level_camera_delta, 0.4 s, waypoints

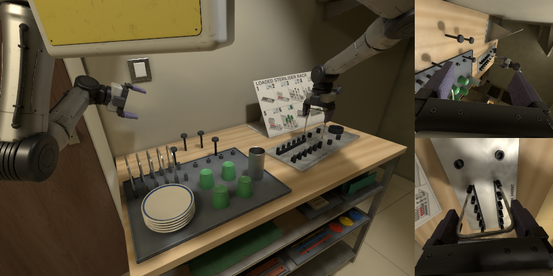R 446 323 802, 0 100 0, 55 0 -83, 85. L -280 208 746, 76 45 48, 44 -89 14, 94. Base. Camera 474, -3 45 89, 100 6 0

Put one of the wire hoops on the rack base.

R499505501500504501490 L500500500 B500500500
